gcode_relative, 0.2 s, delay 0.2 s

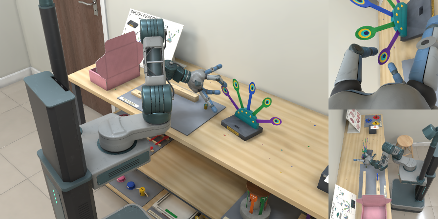R 606 -16 128, 74 -56 -37, 1 56 -83, 46, tips 0 -33 157, 124 0 138, 0 33 157, -124 0 139. Base. Camera -448 -992 973, 50 66 -56, 80 -60 -1

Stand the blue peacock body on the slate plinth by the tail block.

G91 G1 X-26.5 Y23.2 Z26.0 A3.2 B-0.5 C1.9 S28.3
M100 (thumb) 0.0 2.0 -0.2
M100 (middle) 0.0 -2.5 -0.7
M100 (ring) 1.1 0.0 0.5
